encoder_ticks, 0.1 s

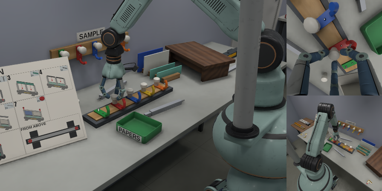R joints -19 41 97 -4 36 -95, 478 175 74, -1 0 -100, -46 89 0, 35, tips 0 -25 146, 23 13 147, -22 13 146. Torso joints 279. Base. Camera -363 905 662, 60 -65 -47, -72 -69 4
1830,2514,3148,1999,2453,971,35,0,-25,146,23,13,147,-22,13,146,279,0,0,2048

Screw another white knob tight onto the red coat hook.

1830,2514,3148,2000,2453,633,36,0,-25,146,23,13,147,-22,13,147,279,0,0,2048
